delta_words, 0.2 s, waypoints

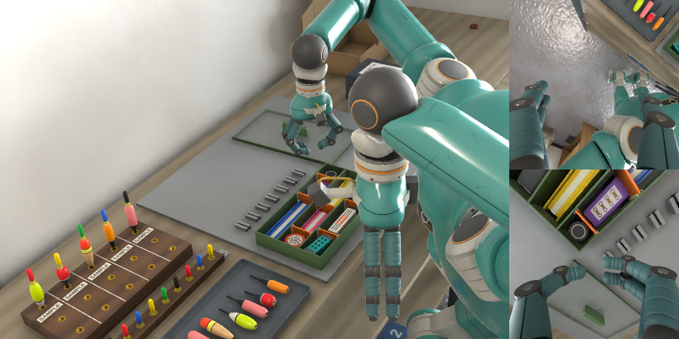R 58 770 1187, 0 100 0, -97 0 -25, 21, tips 0 -19 129, 12 18 130, -12 18 130. L 104 568 598, 0 100 0, 10 0 100, 126, tips 0 75 145, 12 -74 147, -12 -74 147. Base. Camera 1626, -5 56 83, 100 9 0

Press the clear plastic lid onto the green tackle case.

R left 10 away 60 tipaway 1 ccw 16 open 1t500499500i500501500m500501500 L left 1 away 1 tipaway 0 B500500500
